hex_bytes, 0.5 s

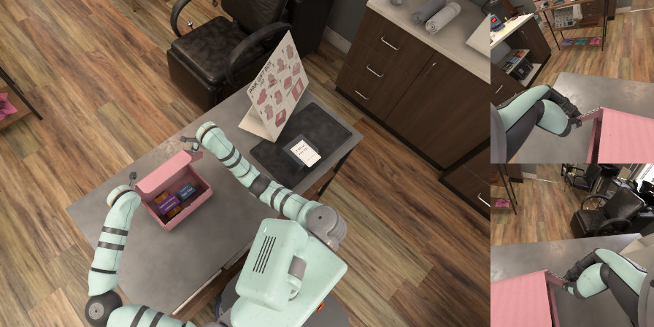R -150 1056 601, -37 88 -28, 3 32 95, 0, tips 11 32 103, 18 39 104, 5 46 103. L -354 1057 404, 30 88 36, 95 -32 0, 0, tips 10 -32 103, 18 -40 104, 5 -47 103. Base. Camera 1252, 4 89 46, 100 -4 0

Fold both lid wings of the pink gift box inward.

8E36C18A280480180CFFF7F78027F48037F07F07F78338268F594B8A6800800800FFF80680C8028008137F97FF7E0822800800800
